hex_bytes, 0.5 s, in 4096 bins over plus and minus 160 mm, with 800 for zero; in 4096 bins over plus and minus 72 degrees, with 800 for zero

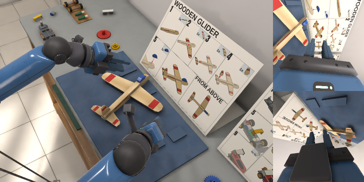R 51 680 446, 29 58 76, -82 57 -12, 31. L -42 620 640, 76 55 34, 56 -83 7, 26. Base. Camera 811, 0 76 65, 100 0 0

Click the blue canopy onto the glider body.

done
